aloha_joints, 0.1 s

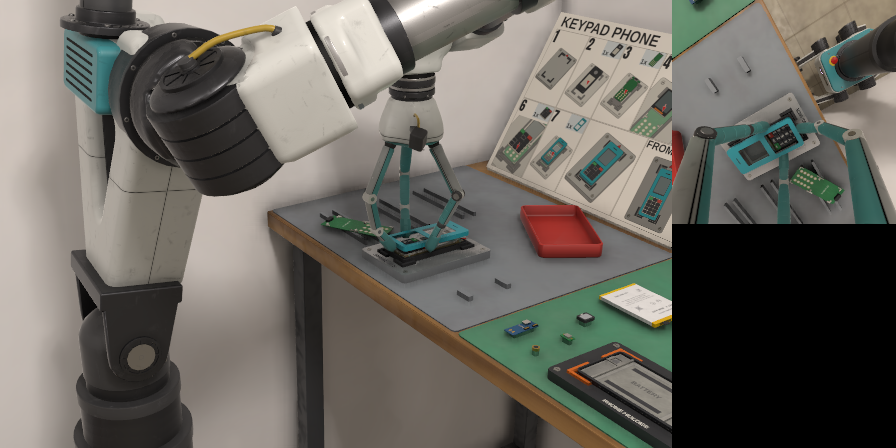R joints 126 20 -119 112 -71 64 139, 412 18 35, 0 0 -100, -54 84 0, 47, tips 0 -32 198, 23 14 198, -28 16 199. Torso joints 249. Camera -221 -925 537, 44 81 -39, 87 -49 -1
[2.194, 0.341, -2.085, 1.961, -1.236, 1.114, 2.420, 0.27, 0.000, -0.032, 0.198, 0.023, 0.014, 0.198, -0.028, 0.016, 0.199, 0.249]

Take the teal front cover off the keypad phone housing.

[2.206, 0.344, -2.074, 1.958, -1.219, 1.129, 2.413, 0.19, 0.000, -0.015, 0.194, 0.007, 0.004, 0.193, -0.007, -0.002, 0.192, 0.249]
